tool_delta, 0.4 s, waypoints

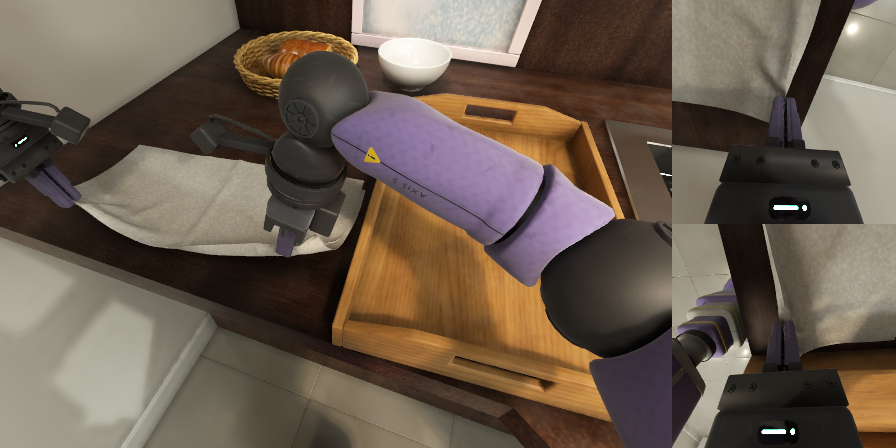R -54 293 232, -25 97 4, 27 3 96, 2. L -345 296 310, 16 99 0, -26 4 -97, 2. Camera 349, 0 75 66, 100 0 0

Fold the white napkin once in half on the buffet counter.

R522485441505507504499 L500509436508491503498
